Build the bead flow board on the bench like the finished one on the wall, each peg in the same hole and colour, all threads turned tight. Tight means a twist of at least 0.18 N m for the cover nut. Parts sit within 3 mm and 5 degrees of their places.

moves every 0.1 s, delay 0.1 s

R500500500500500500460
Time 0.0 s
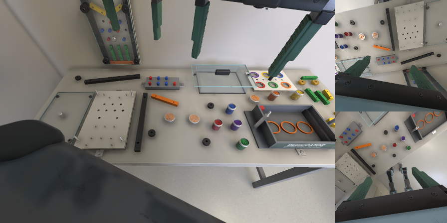C553 R527533299500600500591501459110e586508259 L481540342501600500409501542110e411505315

R505502497500500500460e506498496
R514505491500500500460e516495489
R525509484500500500460e529491478
R534513479500500500460e537494472
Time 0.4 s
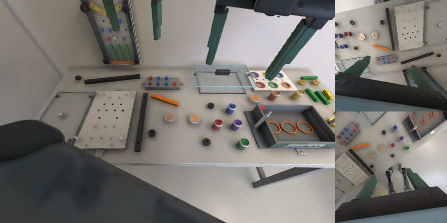C553 R531534296500600501591500459075e589507257 L481541342501600500409501542110e412505315

R540515474500500500460e541503470
R544517472500500500473
R545517471
R545517471
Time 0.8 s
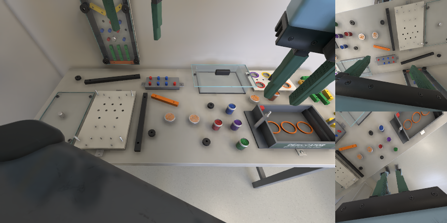C553 R548541285500600501591501459026e606508244 L481541342501600500409501542110e411505315

R545517471
R545518471e533518457
R545517471e528517455
R545517471e526519451
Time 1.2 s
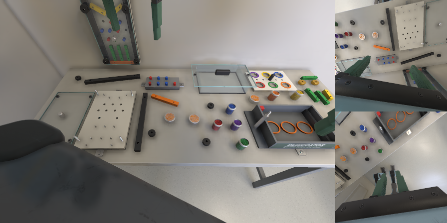C553 R567549272500600501591501459026e622516227 L481541342501600500409501542110e411505315

R546517471e521520450
R545517471e517519448
R545517471
R545517472
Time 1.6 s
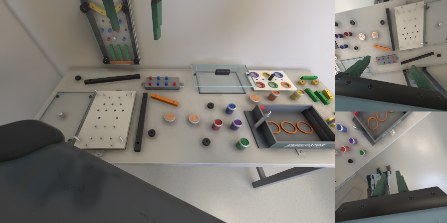C553 R584555261499600501591501459026e631525205 L481540342501600500409501542110e411505315

R541516474
R536514477
R528511482
R520508487
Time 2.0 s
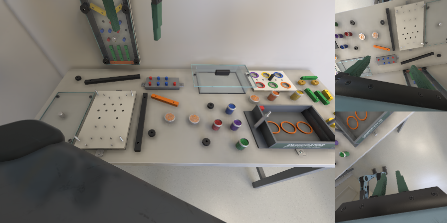C553 R603563248499600501591501459026e633533183 L481541342501600500409501542110e411505315

R512504493
hold
R501500500
hold
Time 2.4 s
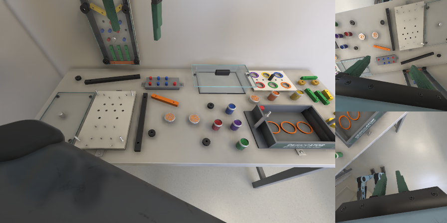C553 R607565246500600501591501459026e633534177 L481541342501600500409501542110e411505315

hold
B500499500
B502497500
B504494501
B506492501
B507489501
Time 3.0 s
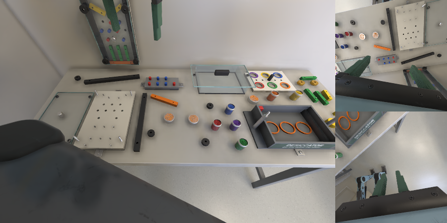C553 R607565246500600501591500459026e633534177 L481541342501600500409501542110e412505315

R500500500 B509486501
B511483502
B513480503
B514477503
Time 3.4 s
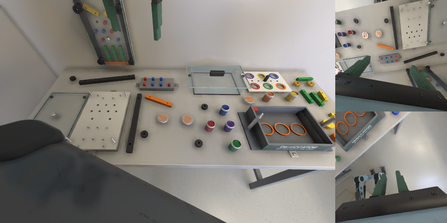C553 R607565246500600501591500459026e633534177 L481541342501600500409501542110e412505315

B515475503
B517473503
B519472503
B520470503
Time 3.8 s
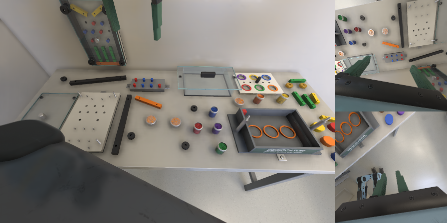C553 R607565246500600501591501459026e633534177 L481541342501600500409501542110e412505315

B521468504
B522465504
B523464504
B523463504
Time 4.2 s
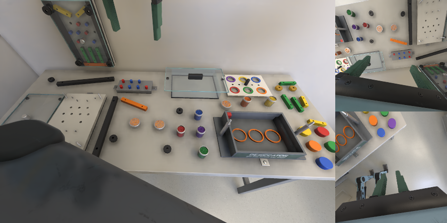C553 R607565246500600501591500459026e633534177 L481541342501600500409501542110e412505315

B524462504
B525461504
B526461505
B526460505
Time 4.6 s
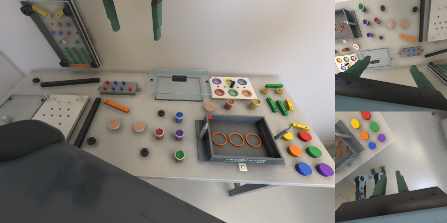C553 R607565246500600501591501459026e633534177 L481541342501600500409501542110e412505315

B526460505
B526459504
B525460504
B525460504
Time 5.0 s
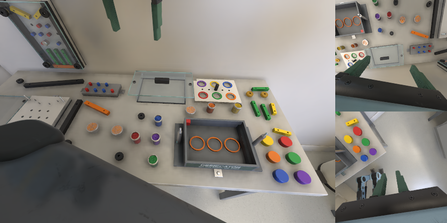C553 R607565246500600501591501459026e635534177 L481541342501600500409501542110e414505315

B525461505
B525462505
B524463504
B523463504
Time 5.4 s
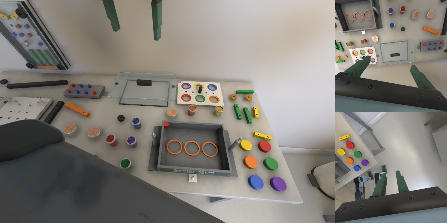C553 R607565246500600501591501459026e633534177 L481541342501600500409501542110e411505315

B523465504
B522466504
B520468503
B519470503
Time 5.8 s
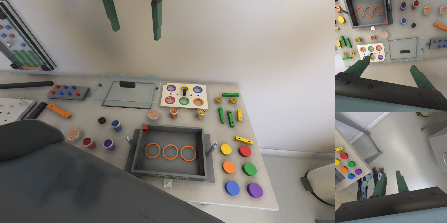C553 R607565246500600501591501459026e635534177 L481541342501600500409501542110e413505315

B518473503
B516475503
B515477503
B514479503
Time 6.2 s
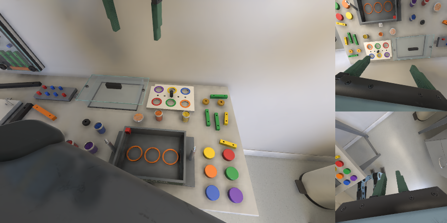C553 R607565246500600501591501459026e632534177 L481541342501600500409501542110e411505315

B512481502
B510484502
B508487501
B506490501
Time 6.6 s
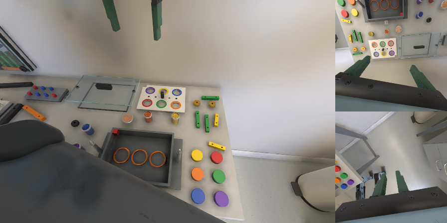C553 R607565246500600501591501459026e633534177 L481541342501600500409501542110e412505315

B504493501
B503496501
hold
hold
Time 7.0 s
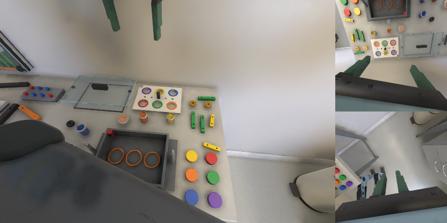C553 R607565246500600501591501459026e632534177 L481541342501600500409500542110e411505315

hold
hold
hold
hold
hold
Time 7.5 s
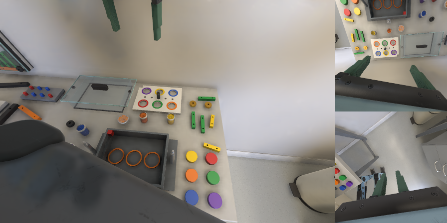C553 R607565246500600501591501459026e633534177 L481541342501600500409501542110e411505315

L508506497500500500460
L517513493500499500460
L527521489500499500460
L534527486500498500460
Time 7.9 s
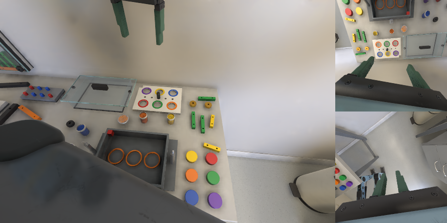C553 R607565246500600501591501459026e633534177 L485544340501600500409501541083e414506316

L539531483500498500460e528503508
L541532482500498500460e532504508
L542532482500498500473e535504507
L542533483500497500500
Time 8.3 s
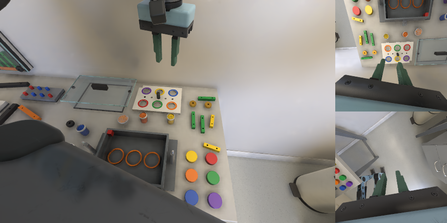C553 R607565246500600501591501459026e633534177 L502557333500600500408500538025e425507319

L542533483500497500500
L542533482500497500500
L542532482500497499500
L542533483500498499500e542513499
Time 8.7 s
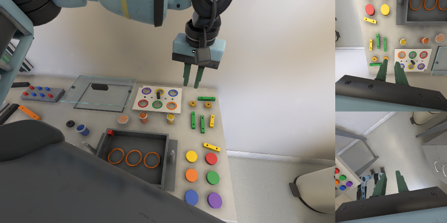C553 R607565246500600501591501459026e633534177 L520572325499600500406499534020e442511321

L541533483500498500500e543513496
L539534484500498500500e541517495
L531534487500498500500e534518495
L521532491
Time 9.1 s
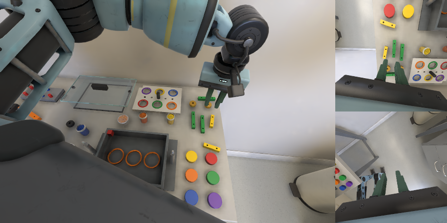C553 R607565246500600501591501459026e633534177 L535584319499600500405499531020e460518320

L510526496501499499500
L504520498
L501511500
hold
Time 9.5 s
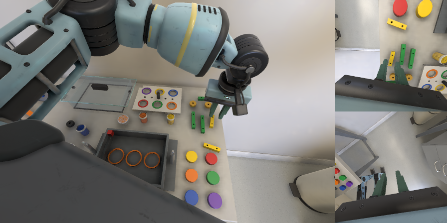C553 R607565246500600501591501459026e633534177 L542596316500600500405500530020e467524319

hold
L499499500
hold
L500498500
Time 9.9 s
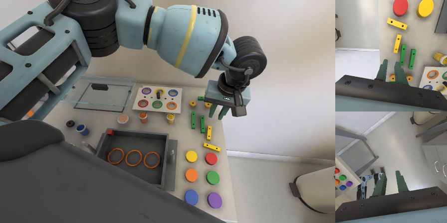C553 R607565246500600501591501459026e633534177 L541597316500600500405500530020e467525319

L500492500
L500485499
L496480491500499500500
L493479482500498500500
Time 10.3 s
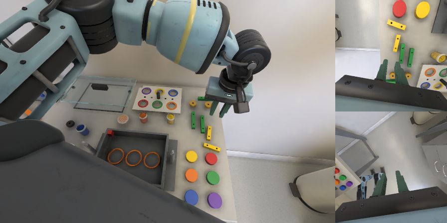C553 R607565246500600501591501459026e633534177 L541593316500600500405500530020e466523319

L488487472
L486499467499498500500e492490500
L488511473
L493518483
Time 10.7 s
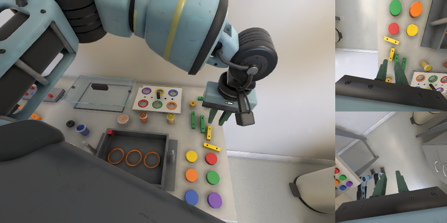C553 R607565246500600501591501459026e633534177 L536589304500600500404500527020e463518319

L497519492
L499514497500500500500
L500508500
hold
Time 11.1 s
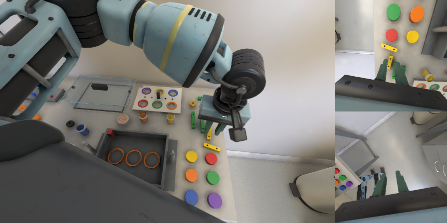C553 R607565246500600501591501459026e633534177 L535595301500600500404500527020e463520319

L500500500
hold
L500502500
L500513500
L501524500
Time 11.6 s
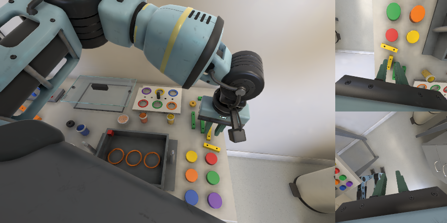C553 R607565246500600501591501459026e633534177 L535597301500600500404500527020e463521319

L501525500
L500519500
L500511500
hold
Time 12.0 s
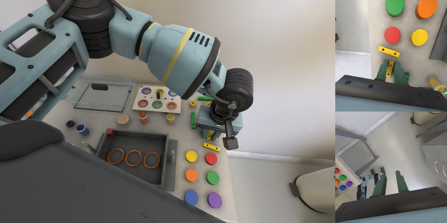C553 R607565246500600501591501459026e633534177 L535606301500600500404500527020e465526320

L500500500
hold
L500500500500500500487
hold
L500500500
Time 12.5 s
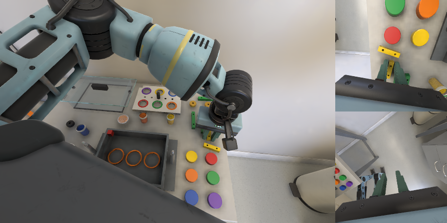C553 R607565246500600501591501459026e633534177 L535606301500600500404500527012e465527320

hold
L500498500
L500490500
L500479500500499500500e498486498
L497466501500497500500e492478498
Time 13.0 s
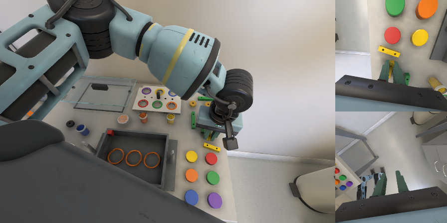C553 R607565246500600501591501459026e633534177 L535606301500600500404500527011e465526320

L492459502500494500500e487475498
L476465504500491500500
L459477507500488500500
L449488509500487500500
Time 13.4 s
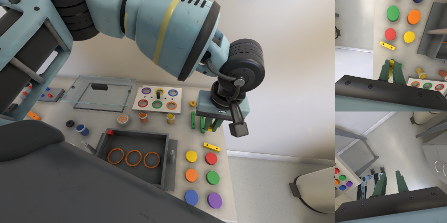C553 R607565245500600501591501459026e632534177 L530590302500600500402500519011e458516320

L446496509500486501500e447492504
L446500508499485501500e446495501
L446500508499484501500e444498498
L445500509500484501500e443500494
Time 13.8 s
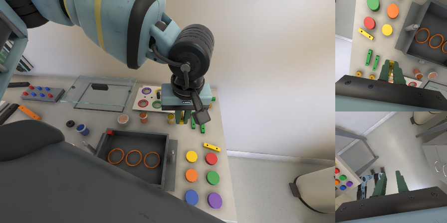C553 R607565246500600501591501459026e633534177 L511587305501600500400501501011e435512322

L445500509500484501500e443502490
L446500509500483501500e442507487
L446500509500483500500e441516483
L446500509500483500500e440523479
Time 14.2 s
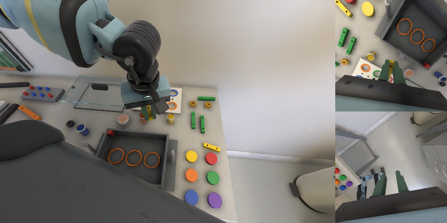C553 R607565246500600501591501459026e633534177 L485587310500600500404500474011e410514318

L446500509500482501500
L446500509500482501500
L446500508500482501500e449530465
L446500509500482500500e453530460
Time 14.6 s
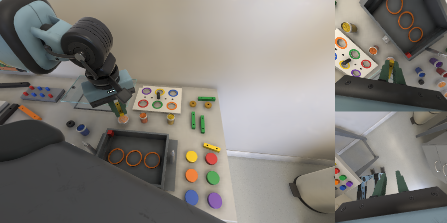C553 R607565246500600501591501459026e633534177 L461587314501600500414501449011e385524307

L445500509500481501500
L446500509500481501500
L447500510500481501500
L446500510500481500500
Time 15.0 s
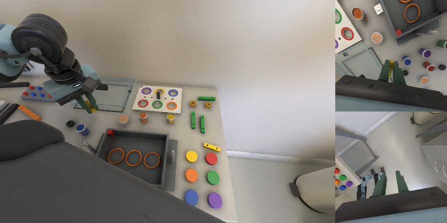C553 R607565246500600501591501459026e633534177 L441587317501600500429500430011e367536289

L445500510500481500500
L446500509500482501500
L446500509500482501500e488509466
L446500510500482501500e491506470
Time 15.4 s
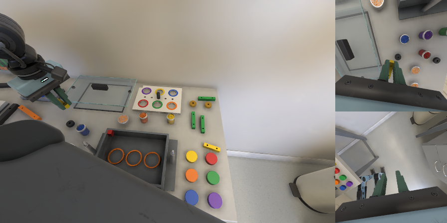C553 R607565246500600501591501459026e633534177 L415587322501600500454500411011e358545272

L446500510500482501500e494508475
L446500510501482501500e496505480
L446500510500482501500e496500482
L446500509500483501500e497497486
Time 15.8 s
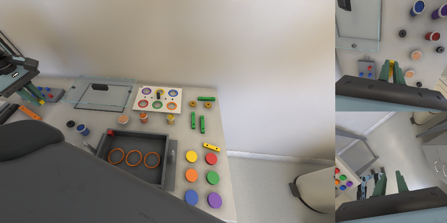C553 R607565246500600501591501459026e633534177 L392587326501600500479500402011e355548260

L446499510501484500500e498497490
L446500510500484500500e499500494
L446500510500484501500
L446500510500485501500
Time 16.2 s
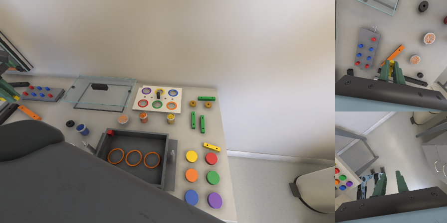C553 R607565245500600501591501459026e633534177 L371587329501600500501500400011e354547256

L447500510501485501500e501497507
L447502510501486501500e502500512
L449505510500487501500
L459514508500489501500
